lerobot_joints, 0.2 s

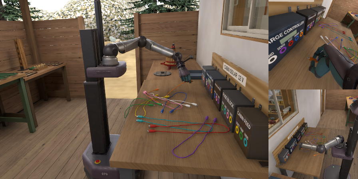R joints -53 83 -69 81 43 42 90, 664 38 872, 34 3 -94, 7 -100 0, 1, tips 19 35 105, 18 57 107, 6 45 63, -10 42 56, -22 42 51. Torso joints 724. Base. Camera 475 -1415 1309, -16 93 -32, 99 15 -5
{"j1.pos": -53.2, "j2.pos": 83.3, "j3.pos": -68.9, "j4.pos": 80.6, "j5.pos": 42.8, "j6.pos": 41.6, "j7.pos": 89.9, "grip.pos": 1, "thumb_x.pos": 19.0, "thumb_y.pos": 35.1, "thumb_z.pos": 105.2, "index_x.pos": 18.5, "index_y.pos": 57.4, "index_z.pos": 107.2, "middle_x.pos": 6.4, "middle_y.pos": 44.9, "middle_z.pos": 62.8, "ring_x.pos": -10.1, "ring_y.pos": 42.4, "ring_z.pos": 56.0, "little_x.pos": -21.8, "little_y.pos": 41.8, "little_z.pos": 50.7, "t1.pos": 723.7, "forward.pos": 0.0, "left.pos": 0.0, "turn_left.pos": 0.0}

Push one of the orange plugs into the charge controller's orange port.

{"j1.pos": -44.2, "j2.pos": 82.5, "j3.pos": -68.1, "j4.pos": 79.9, "j5.pos": 43.6, "j6.pos": 38.8, "j7.pos": 85.2, "grip.pos": 0, "thumb_x.pos": 20.0, "thumb_y.pos": 45.0, "thumb_z.pos": 101.2, "index_x.pos": 20.5, "index_y.pos": 47.4, "index_z.pos": 102.2, "middle_x.pos": 6.4, "middle_y.pos": 45.0, "middle_z.pos": 62.7, "ring_x.pos": -10.2, "ring_y.pos": 42.9, "ring_z.pos": 55.5, "little_x.pos": -21.3, "little_y.pos": 41.4, "little_z.pos": 51.3, "t1.pos": 723.2, "forward.pos": 0.1, "left.pos": -0.1, "turn_left.pos": 0.0}
